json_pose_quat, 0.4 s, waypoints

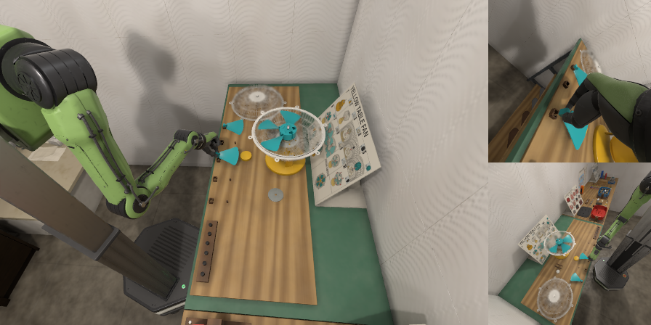R 392 -244 67, 9 -35 -93, 95 30 -2, 1, tips 15 35 124, 16 58 125, 7 44 65, -10 41 57. Base. Camera -152 -703 887, 52 31 -79, 43 -90 -7
{"arm": {"position": [0.392, -0.244, 0.067], "rotation": [0.141, 0.580, 0.794, -0.115], "gripper": 0.001, "thumb": [0.015, 0.035, 0.124], "index": [0.016, 0.058, 0.125], "middle": [0.007, 0.044, 0.065], "ring": [-0.010, 0.041, 0.057]}, "base": [0.000, 0.000, 0.000]}

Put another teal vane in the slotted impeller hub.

{"arm": {"position": [0.393, -0.244, 0.069], "rotation": [0.139, 0.579, 0.795, -0.115], "gripper": 0.000, "thumb": [0.018, 0.061, 0.113], "index": [0.022, 0.030, 0.112], "middle": [0.007, 0.045, 0.063], "ring": [-0.010, 0.043, 0.055]}}
